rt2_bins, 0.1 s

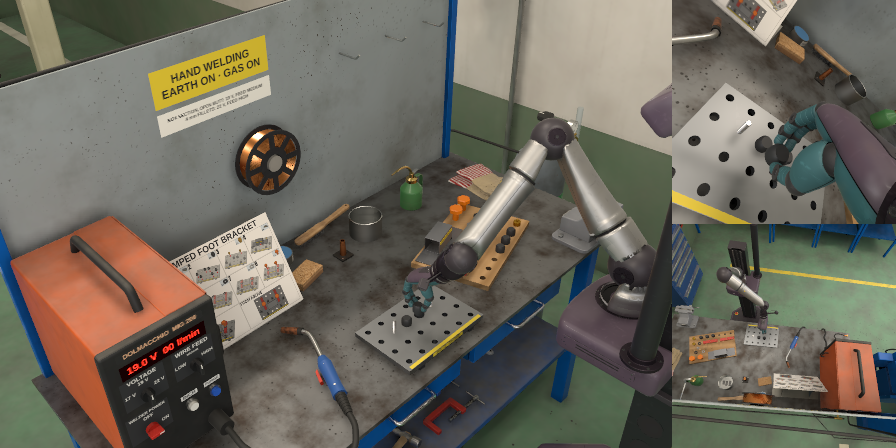R 467 288 119, 0 0 -100, 100 0 0, 20, tips 15 30 124, 24 66 125, 7 65 124, -10 43 56, -22 41 51. Base. Camera -437 1335 1332, 63 -54 -57, -67 -74 -5

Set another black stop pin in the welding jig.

0 126 146 125 128 128 128 241 128 128 128 128 128 128 128 128 128 128 128 128 128 128 128 128 128 128
